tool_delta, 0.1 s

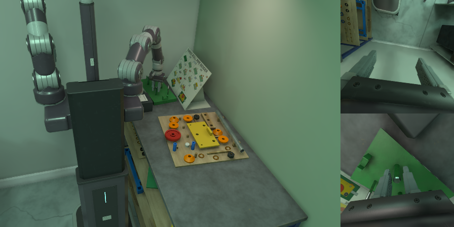R -15 1008 1698, 0 100 1, -97 0 25, 29. L -623 715 1432, 0 100 0, -95 0 -33, 94. Base. Camera 1082, 5 58 81, 100 -8 0

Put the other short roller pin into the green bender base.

R500500500 L500500500500500500500 B500500500
